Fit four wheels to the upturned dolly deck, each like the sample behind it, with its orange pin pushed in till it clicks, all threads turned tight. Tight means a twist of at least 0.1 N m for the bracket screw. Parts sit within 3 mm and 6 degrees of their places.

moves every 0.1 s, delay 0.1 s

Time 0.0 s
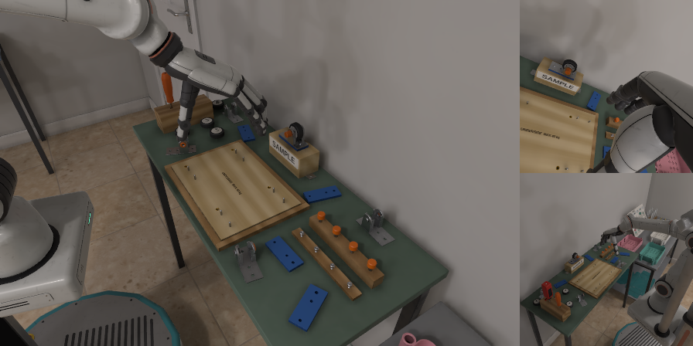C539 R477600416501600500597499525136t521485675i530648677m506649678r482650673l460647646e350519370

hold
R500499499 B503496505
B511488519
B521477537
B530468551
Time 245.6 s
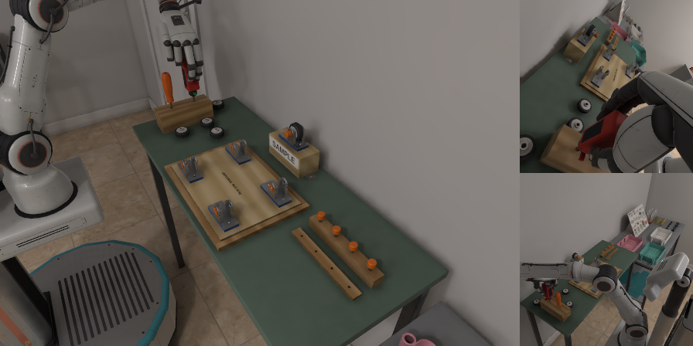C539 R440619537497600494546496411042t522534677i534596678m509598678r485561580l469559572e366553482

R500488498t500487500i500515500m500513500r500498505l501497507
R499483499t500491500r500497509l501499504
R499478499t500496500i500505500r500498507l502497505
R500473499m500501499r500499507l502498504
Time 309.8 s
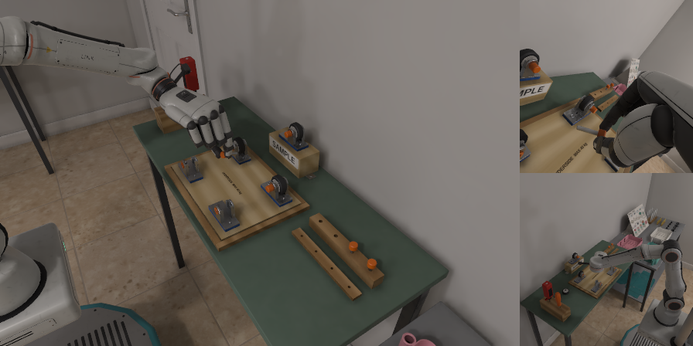C539 R472632441532594486573466440001t521552676i522584678m509564590r485560580l469559572e369544388

R481522528517513491500
R482522526516513492500
R485519522514512493500
R493513515509508496500
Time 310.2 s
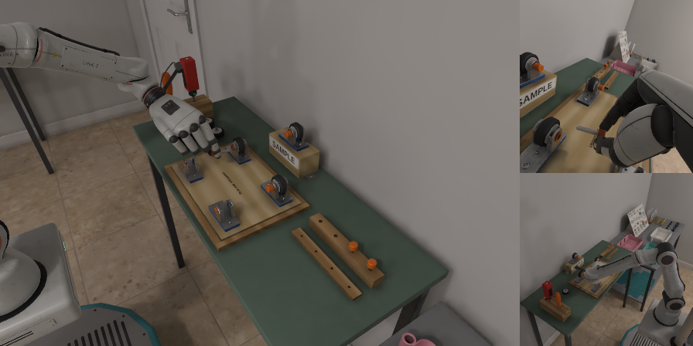C539 R464642454544590503554477419001t521552676i522584678m509564590r485560580l469559572e369547396

R500507509505504498500
R502502504
hold
hold
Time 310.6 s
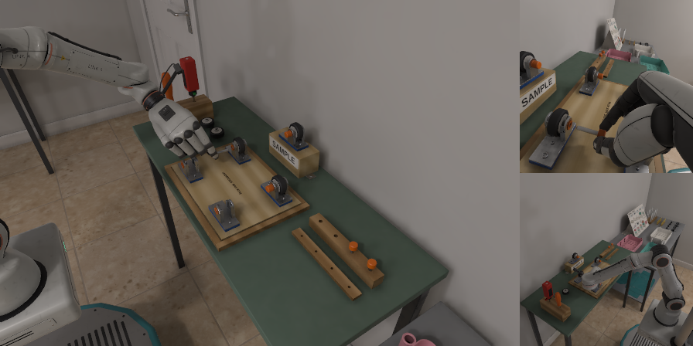C539 R462646460549587507545482413001t521552676i522584678m509564590r485560580l469559572e371549401

hold
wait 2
R500499498
Rt504529489m500500499r500501499
hold
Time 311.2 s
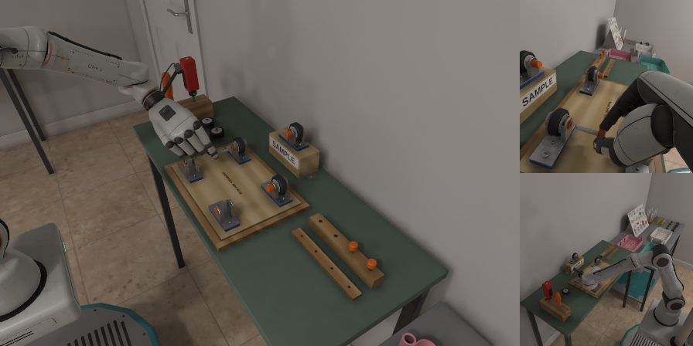C539 R462646459548587507546482413001t521552676i522584678m509564590r485560580l469559572e371549401

hold
R502499500501498499500
R505498501501497498500
R505498500501498498500
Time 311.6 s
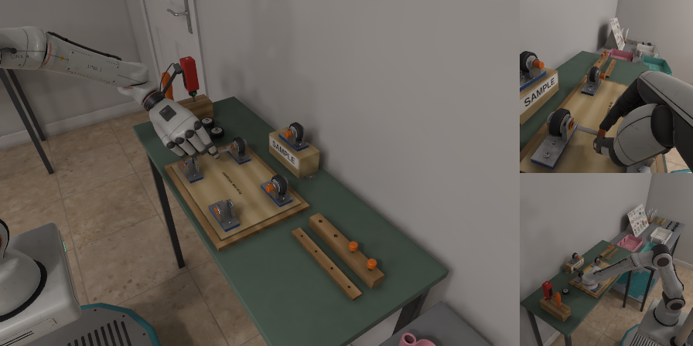C539 R463646460549587509547482414001t521552676i522584678m509564589r486561579l469559572e371549400

R504498501
R504499501
R504499501
R504499501
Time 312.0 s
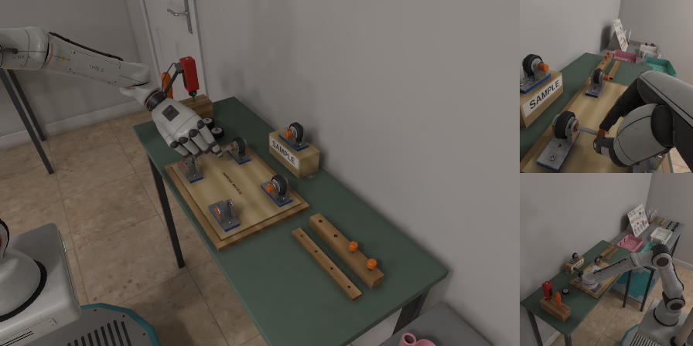C539 R465646461550586510548482414001t521552676i522584678m509564589r486561579l469559572e371549401

R504499502
hold
hold
hold
